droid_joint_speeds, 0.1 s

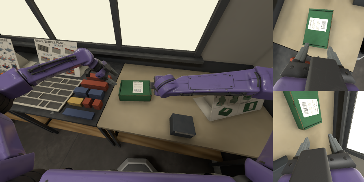R joints 127 38 59 125 -97 -76 27, 527 -101 1011, 71 2 -70, 70 0 71, 66. L joints 111 49 68 90 -36 -66 -45, 588 155 998, 19 -54 -82, -98 -1 -21, 66. Torso joints 714. Base. Head 2 50. Camera 125 2 1426, 65 2 -76, 3 -100 0

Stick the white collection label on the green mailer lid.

[0.05, 0.07, -0.01, 0.09, 0.00, -0.03, 0.02, 0.30, 0.04, 0.03, -0.01, 0.08, -0.03, 0.02, 0.04, 0.30, 0.000, 0.000, 0.000, 0.00, 0.00, 0.00]
